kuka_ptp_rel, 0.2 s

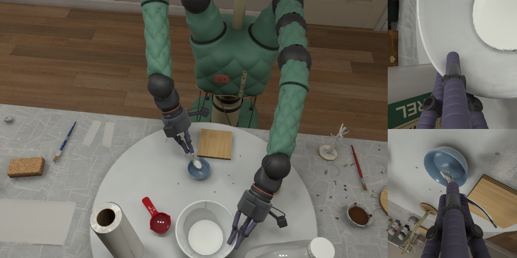R joints 3 14 51 63 8 35 27, 634 -133 88, 30 38 -87, -56 -67 -49, 8. L joints -3 85 -10 37 14 23 -81, 917 30 77, 71 -37 -60, -69 -54 -48, 11. Torso joints 140. Camera 1191 -59 966, -59 -6 -81, -12 99 1

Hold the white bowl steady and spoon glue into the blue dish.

R: PTP_REL {A1 -2.71, A2 3.69, A3 -2.94, A4 -2.84, A5 -7.86, A6 6.01, A7 8.60}
R: GRIP(6.9)
L: PTP_REL {A1 0.00, A2 -0.05, A3 0.01, A4 0.07, A5 0.02, A6 -0.04, A7 -0.02}
L: GRIP(6.9)
